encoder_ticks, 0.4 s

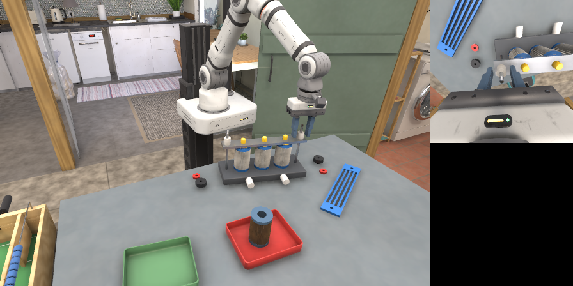R joints -5 28 94 0 58 23, 613 45 151, 0 -1 -100, -31 -95 1, 38. Torso joints 494. Camera 1187 -577 583, -76 40 -51, 46 89 0
1993,2369,3116,2043,2710,2313,38,494

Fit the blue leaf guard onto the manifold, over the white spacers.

1992,2342,3080,2043,2773,2310,38,494
